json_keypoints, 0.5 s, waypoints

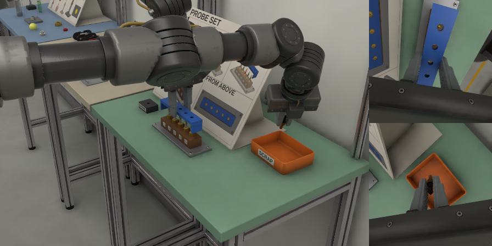R 768 -114 107, 15 48 -87, 96 -28 1, 11. L 564 62 86, 0 0 -100, -97 -24 0, 31. Base. Camera 245 -934 620, 28 83 -48, 95 -32 -1
{"right": {"points": [751.0, -171.1, 210.9, 753.3, -109.3, 106.9, 783.5, -117.9, 107.2]}, "left": {"points": [564.0, 62.1, 205.9, 539.2, 56.2, 85.8, 589.1, 68.4, 85.9]}, "base": [0.0, 0.0, 0.000]}

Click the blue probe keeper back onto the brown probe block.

{"right": {"points": [750.5, -170.9, 210.9, 758.4, -110.7, 106.9, 777.6, -116.2, 107.1]}, "left": {"points": [563.7, 61.9, 182.1, 554.2, 59.6, 62.1, 573.6, 64.5, 62.1]}, "base": [-0.1, 0.0, 0.000]}
